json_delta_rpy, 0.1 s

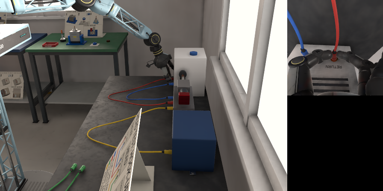R 903 477 54, 39 0 -92, 2 100 1, 9, tips 0 -19 158, 30 126 155, 0 13 161, -30 125 157. Camera 910 -1200 749, -10 90 -43, 100 9 -4

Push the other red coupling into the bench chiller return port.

{"arm": {"position": {"x": -0.2, "y": 0.1, "z": 0.0}, "thumb": {"thumb_x": 0.0, "thumb_y": -1.0, "thumb_z": 0.6}}}
